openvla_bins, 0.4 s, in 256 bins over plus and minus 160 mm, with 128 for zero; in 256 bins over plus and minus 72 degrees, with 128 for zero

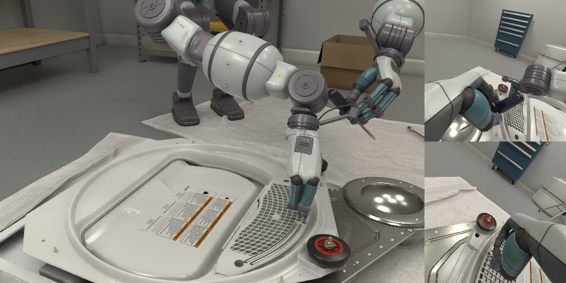R 189 145 815, 0 91 42, -31 39 -86, 0, tips 24 48 133, 27 68 135, 9 55 84. L 333 -71 926, -69 71 14, -24 -40 88, 15, tips 22 -39 153, 32 -74 155, 10 -75 155. Camera 600, 0 -91 -41

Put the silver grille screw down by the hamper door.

126 120 125 128 128 127 0 128 128 128 128 128 128 128 128 128 128 128 128 128 128 128 1 128 128 128 128 128 128 128 128 128
